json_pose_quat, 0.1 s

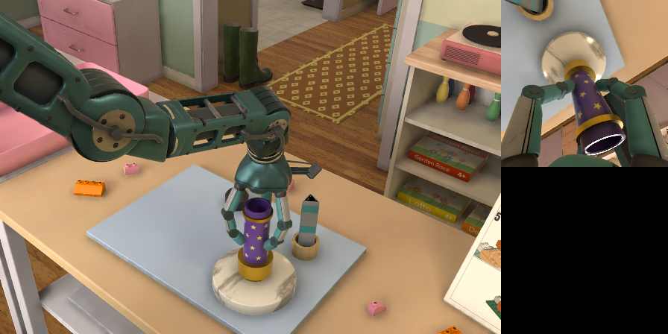R 453 -273 884, -28 -1 -96, -96 -6 28, 38, tips 0 -26 152, 24 14 152, -24 14 152. Camera -255 -464 1519, 80 23 -56, 30 -95 3
{"arm": {"position": [0.453, -0.273, 0.884], "rotation": [0.102, 0.721, -0.678, -0.098], "gripper": 0.038, "thumb": [0.000, -0.026, 0.152], "index": [0.024, 0.014, 0.152], "middle": [-0.024, 0.014, 0.152]}}

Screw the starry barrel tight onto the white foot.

{"arm": {"position": [0.452, -0.273, 0.883], "rotation": [0.083, 0.586, -0.798, -0.116], "gripper": 0.023, "thumb": [0.000, -0.009, 0.145], "index": [0.003, 0.002, 0.141], "middle": [-0.005, 0.002, 0.142]}}
